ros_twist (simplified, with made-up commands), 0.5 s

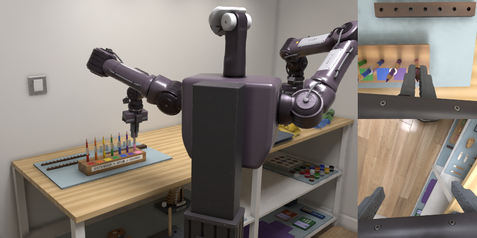R 489 -151 278, 0 0 -100, 0 100 0, 110. L 345 545 132, 8 12 -99, 84 -55 0, 6. Base. Camera -1082 -291 621, 89 38 -24, 39 -92 0

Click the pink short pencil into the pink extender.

right_twist: {linear: {x: 0.000, y: 0.002, z: 0.000}, angular: {x: 0.00, y: 0.00, z: 0.00}}
right_gripper: {position: 0.110}
left_twist: {linear: {x: 0.000, y: 0.002, z: 0.015}, angular: {x: 0.00, y: 0.00, z: 0.00}}
left_gripper: {position: 0.019}
cmd_vel: {linear: {x: 0.000, y: 0.000}, angular: {z: 0.000}}
